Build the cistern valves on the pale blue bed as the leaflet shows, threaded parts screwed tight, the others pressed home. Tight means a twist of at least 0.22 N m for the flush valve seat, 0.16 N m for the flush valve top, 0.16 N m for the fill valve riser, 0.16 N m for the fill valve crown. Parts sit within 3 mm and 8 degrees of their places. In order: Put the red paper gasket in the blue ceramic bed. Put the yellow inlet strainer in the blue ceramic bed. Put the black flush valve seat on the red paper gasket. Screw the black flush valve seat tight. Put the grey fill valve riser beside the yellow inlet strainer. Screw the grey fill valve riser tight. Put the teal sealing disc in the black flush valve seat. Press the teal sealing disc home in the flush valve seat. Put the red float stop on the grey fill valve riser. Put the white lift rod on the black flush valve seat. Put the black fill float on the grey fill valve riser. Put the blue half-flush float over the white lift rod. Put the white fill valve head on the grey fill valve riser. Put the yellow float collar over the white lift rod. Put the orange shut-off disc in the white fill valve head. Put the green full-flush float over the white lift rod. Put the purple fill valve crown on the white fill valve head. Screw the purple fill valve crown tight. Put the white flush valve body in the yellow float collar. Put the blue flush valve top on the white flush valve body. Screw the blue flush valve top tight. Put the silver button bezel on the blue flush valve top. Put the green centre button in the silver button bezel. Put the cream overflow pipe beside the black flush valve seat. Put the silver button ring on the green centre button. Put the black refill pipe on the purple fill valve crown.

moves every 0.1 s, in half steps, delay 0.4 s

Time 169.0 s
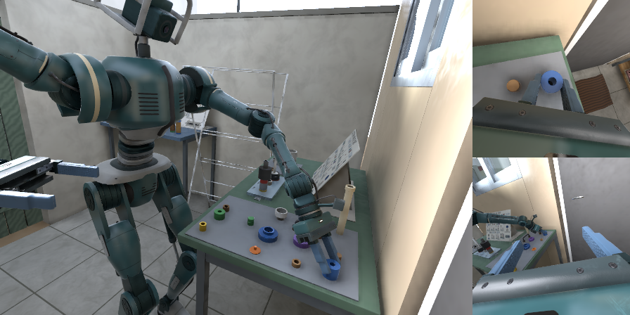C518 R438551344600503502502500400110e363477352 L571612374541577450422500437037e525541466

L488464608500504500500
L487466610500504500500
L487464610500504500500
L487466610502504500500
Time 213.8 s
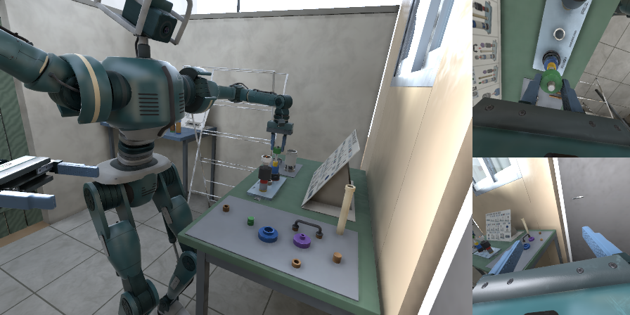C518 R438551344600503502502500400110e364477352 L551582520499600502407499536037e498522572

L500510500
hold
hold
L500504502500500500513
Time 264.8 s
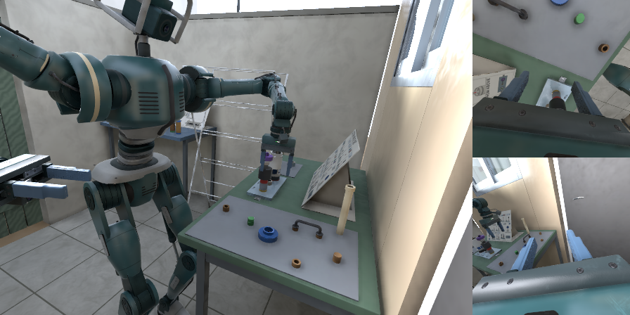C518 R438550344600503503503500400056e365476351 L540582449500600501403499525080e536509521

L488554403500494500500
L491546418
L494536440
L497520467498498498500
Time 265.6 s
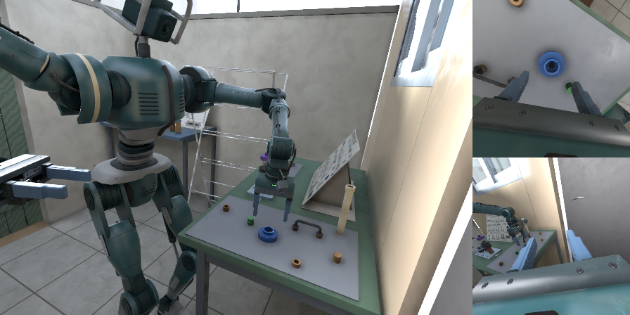C518 R438550344600503503503500400056e365476352 L535604412499600501402499519080e535522482

L501514496e496502489
L499530494
L499544494
L500548498
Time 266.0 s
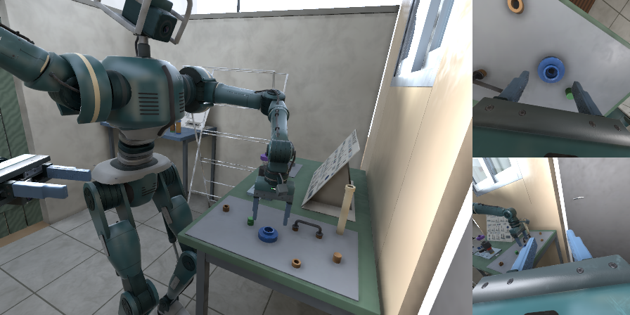C518 R438550344600503503503500400056e365476352 L535605410500600500402500519080e535523481

L500538498
L500526500500500500460
L500514500500500500460
L500508500500500500460
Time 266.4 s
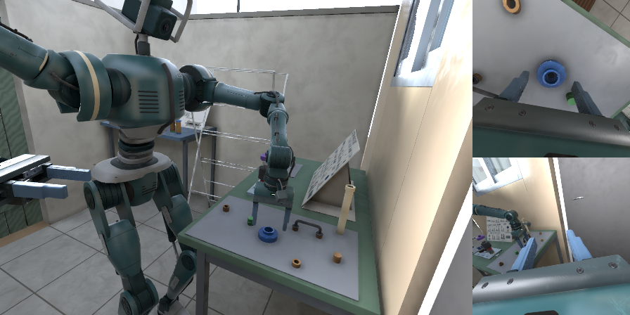C518 R438550344600503503503500400056e365476351 L535610409500600500402500519080e533525478

L500502500500500500460
L500502500500500500490
L500502500500500500490
L500502500500500500490
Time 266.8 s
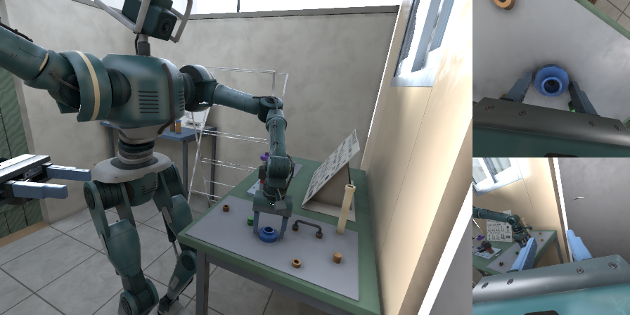C518 R438550344600503503503500400056e365476351 L535616409500600500402500519065e532529477

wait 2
Re505498507 L500476500
L500446500
L502414500
L500398500
L500390500e509440516
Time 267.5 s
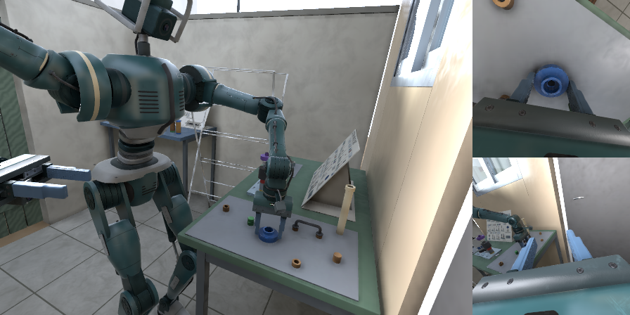C518 R438550344600503503503500400056e365476351 L535616409500600500402500519059e532529477

L500388502e504434511
L500388502
L500392502
L500398500
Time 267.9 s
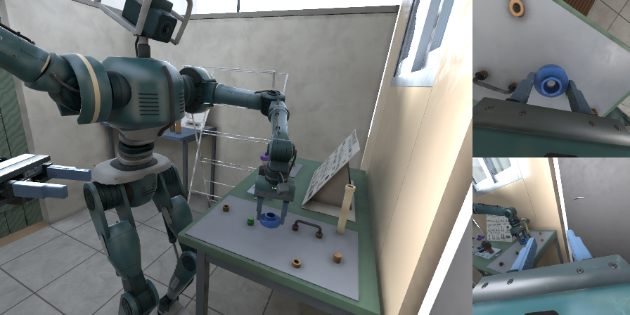C518 R438550344600503503503500400056e366476352 L535601409500600500402500519059e535522481

L500412500
L500446500500500498500
hold
hold
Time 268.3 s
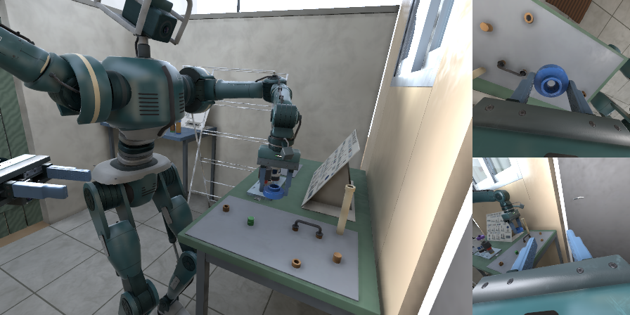C518 R438550344600503503503500400056e366476352 L535577409500600500402500519059e535510483

hold
hold
hold
B500500505
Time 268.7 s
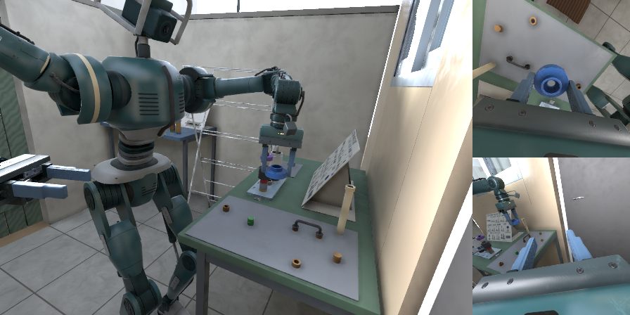C518 R438550344600503503503500400056e366476352 L535565409500600500402500519059e535504484

B500500515
B500500527
B500500538
B500500548
B500500557
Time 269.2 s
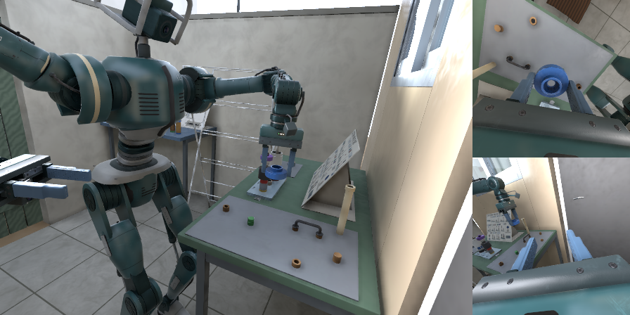C518 R439550344600503503503500400056e366476352 L535565410500600500402500518059e535504485

B500500564
B500500571
B500500576
B500500580
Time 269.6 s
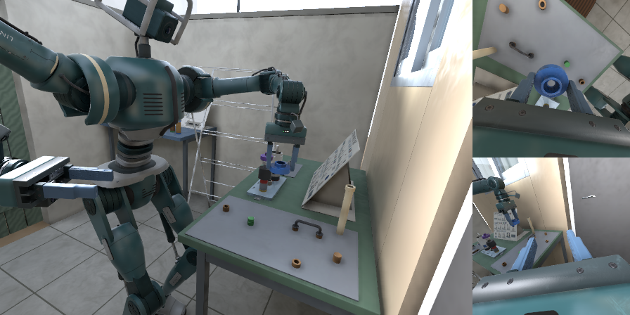C518 R451550347599503513513500401056e378476347 L540565422500600500400500508059e532504496

B500500582
B500500583
B500500582
B500500579
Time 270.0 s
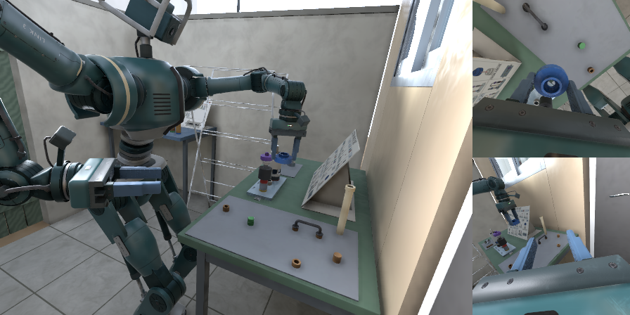C518 R474550356594503533533500406056e402476341 L546565447500600500401500488059e523504518

B500500574
B500500568
B500500561
B500500553
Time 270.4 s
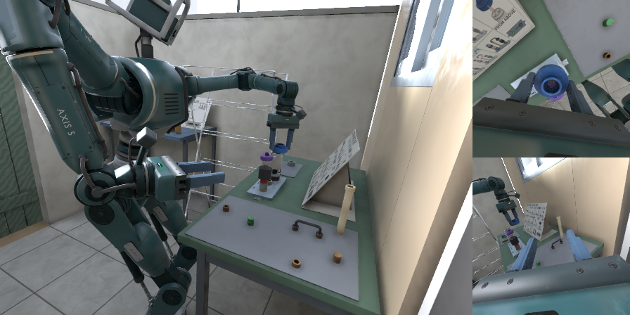C518 R498550372584503554554500416056e432476341 L546565478500600500406500465059e507504542

B500500544
B500500534
B500500523
B500500511
